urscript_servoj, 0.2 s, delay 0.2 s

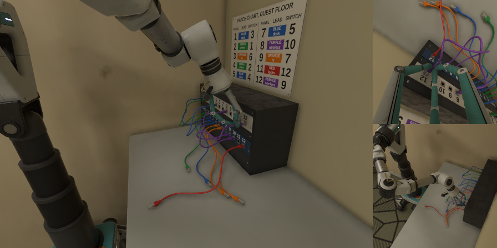R joints 96 44 -116 105 64 -55 -27, 690 -185 1013, 42 6 -91, -15 99 0, 5, tips 0 -16 200, 5 2 201, -5 2 201. Torso joints 481. Base. Camera 395 -685 1262, 22 89 -40, 96 -27 -6
servoj([1.6737, 0.7669, -2.0165, 1.8339, 1.1186, -0.9580, -0.4658])
rq_move(248)
set_thumb([0.000, -0.016, 0.200])
set_index([0.005, 0.002, 0.201])
set_middle([-0.005, 0.002, 0.201])
set_torso([0.481])
set_base([0.000, 0.000, 0.0000])

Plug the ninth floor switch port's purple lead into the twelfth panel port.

servoj([1.6733, 0.7684, -2.0165, 1.8328, 1.1199, -0.9568, -0.4684])
rq_move(149)
set_thumb([0.000, 0.027, 0.179])
set_index([-0.046, -0.027, 0.164])
set_middle([0.046, -0.026, 0.164])
set_base([0.000, 0.000, 0.0002])
